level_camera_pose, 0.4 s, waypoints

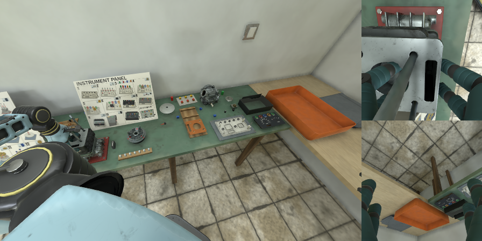R 482 323 58, 18 94 29, -85 0 52, 112, tips 19 -66 131, 19 66 131, -19 66 131, -19 -66 131. L -499 544 324, -3 100 8, 25 8 -96, 40, tips 19 27 130, 19 -29 131, -19 -29 131, -19 27 131. Base. Head 31 49. Camera 1461, 0 75 66, 100 0 0
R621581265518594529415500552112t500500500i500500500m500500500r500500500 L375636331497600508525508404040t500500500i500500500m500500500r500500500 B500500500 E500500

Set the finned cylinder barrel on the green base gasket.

R621581264 L376637331497600508525508404044t500503500i500496500m500496500r500503500
